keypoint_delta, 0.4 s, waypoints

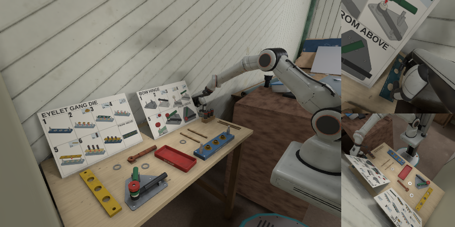R 197 526 1260, -1 100 1, -70 -1 72, 27, tips 24 33 155, 24 100 157, 9 62 105, -14 57 93, -30 56 84. Base. Camera 546, -1 39 92, 100 2 0

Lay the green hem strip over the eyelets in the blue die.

R501520496496499503502499496t500500500i500500500m500500500l500500500
